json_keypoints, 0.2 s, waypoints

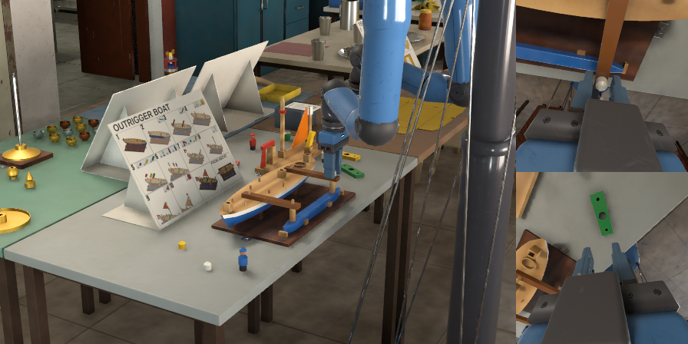R 341 -261 150, 7 -5 -100, -64 -77 0, 32. L 313 -39 94, 1 0 -100, -2 -100 0, 30. Base. Camera -597 1958 901, 47 -81 -35, -87 -50 0
{"right": {"points": [332.8, -254.6, 269.1, 357.6, -241.2, 149.6, 324.4, -281.1, 149.5]}, "left": {"points": [311.8, -38.7, 214.2, 312.1, -63.5, 94.2, 312.9, -13.7, 94.3]}, "base": [0.0, 0.0, 0.000]}

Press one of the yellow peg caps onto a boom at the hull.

{"right": {"points": [331.6, -253.7, 268.8, 356.7, -241.3, 149.3, 323.4, -281.1, 149.4]}, "left": {"points": [310.9, -39.1, 234.2, 312.0, -65.5, 114.1, 313.0, -11.7, 114.4]}, "base": [0.0, 0.2, -0.001]}
